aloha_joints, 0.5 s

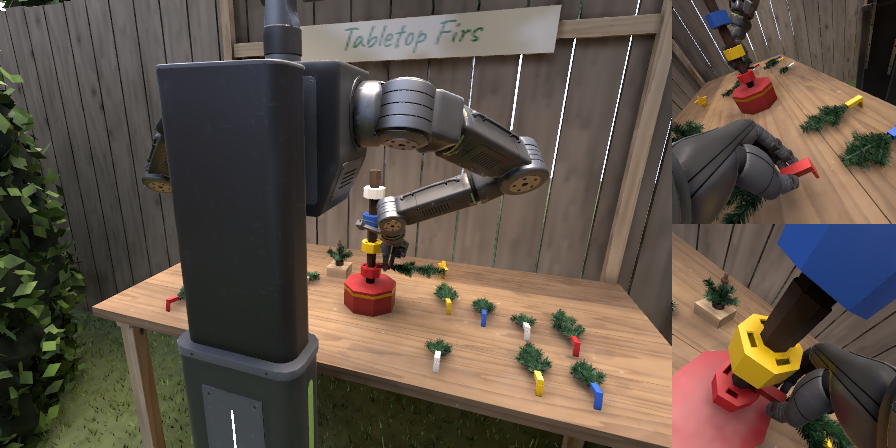R joints 68 46 -117 125 9 -71 113, 396 -127 132, 1 10 -99, 100 -7 0, 17, tips 13 22 105, 20 50 106, 6 51 106, -9 36 47, -18 35 43. L joints 39 55 -73 80 -69 66 107, 363 257 77, -38 0 -92, -5 100 2, 7, tips 11 -26 105, 22 -44 106, 6 -47 105, -8 -35 48, -18 -35 43. Torso joints 780. Base. Camera -557 -318 541, 90 33 -29, 34 -94 0
[0.686, 0.961, -1.274, 1.402, -1.199, 1.161, 1.865, 0.08, 0.011, -0.026, 0.105, 0.022, -0.044, 0.106, 0.006, -0.047, 0.105, -0.008, -0.035, 0.048, -0.018, -0.035, 0.043, 1.180, 0.795, -2.042, 2.177, 0.163, -1.237, 1.971, 0.21, 0.013, 0.022, 0.105, 0.020, 0.050, 0.106, 0.006, 0.051, 0.106, -0.009, 0.036, 0.047, -0.018, 0.035, 0.043, 0.780, 0.000, 0.000, 0.000]

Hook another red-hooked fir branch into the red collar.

[0.721, 1.144, -1.194, 1.477, -1.107, 1.133, 1.995, 0.00, 0.015, -0.044, 0.099, 0.018, -0.035, 0.103, 0.005, -0.039, 0.101, -0.008, -0.036, 0.047, -0.018, -0.035, 0.043, 1.360, 1.034, -2.082, 2.262, 0.287, -0.977, 1.719, 0.56, 0.013, 0.011, 0.104, 0.020, 0.068, 0.105, 0.005, 0.068, 0.105, -0.008, 0.032, 0.054, -0.018, 0.034, 0.048, 0.780, 0.000, 0.000, 0.000]
